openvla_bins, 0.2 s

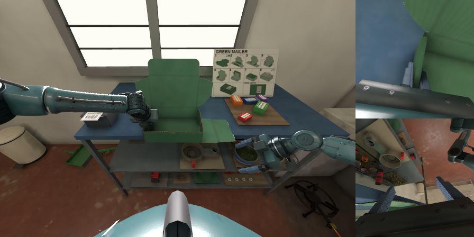R 258 160 499, -61 45 65, -20 71 -68, 100. L -138 18 597, 0 30 96, 100 0 0, 9. Base. Head 0 40. Camera 1245, 0 -77 -64

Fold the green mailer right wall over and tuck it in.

121 121 143 128 128 128 231 128 128 128 128 128 128 18 128 128 128 128 128
